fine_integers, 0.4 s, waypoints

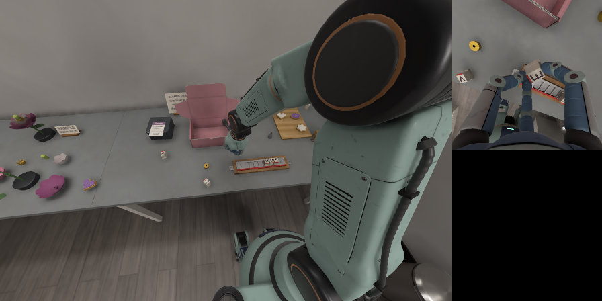R 417 129 110, 18 5 -98, -2 -100 -6, 18, tips 0 -6 146, 31 18 148, -7 5 146. Base. Head -6 57. Camera 41 203 700, 54 -5 -84, -10 -100 0
41675,12861,11033,-30754,393,-2768,1783,0,-624,14610,3098,1795,14827,-721,487,14620,0,0,0,-979,10017

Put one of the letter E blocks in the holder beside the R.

37710,2656,10448,-30768,-6747,-525,341,0,-296,14440,2764,1560,14757,-567,309,14523,8,-4,-1,-973,10018
